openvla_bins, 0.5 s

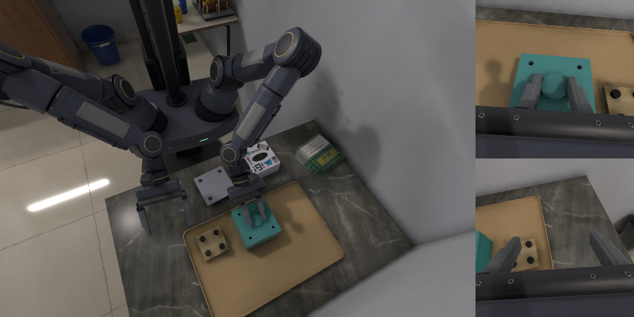R -186 182 637, 22 97 11, -95 23 -19, 99. L 58 188 740, 32 94 15, -91 34 -24, 37. Base. Camera 818, 5 -51 -86

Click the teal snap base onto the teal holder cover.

128 129 128 128 128 128 229 129 124 119 123 130 126 51 128 128 128
